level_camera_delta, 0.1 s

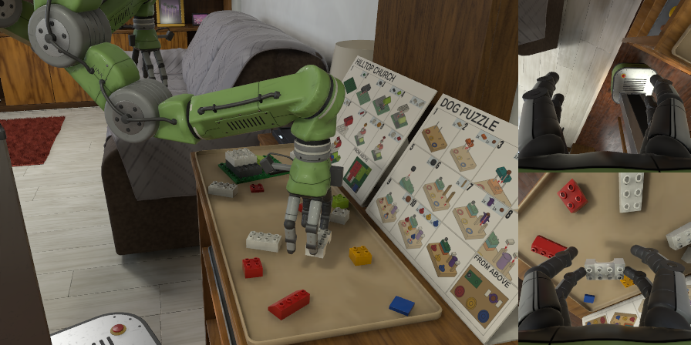R 88 447 735, 0 100 -1, 34 1 94, 76, tips 18 -46 147, 18 46 147, -18 37 146, -18 -38 147. L -332 334 1442, 0 100 0, 56 0 -83, 126, tips 18 74 147, 18 -74 147, -18 -74 147, -18 74 147. Base. Camera 523, 0 41 91, 100 0 0

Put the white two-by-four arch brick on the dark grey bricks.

R482500564501514500501t500500500i500500500m500487498r500514498 L500500500500500500500 B500500500
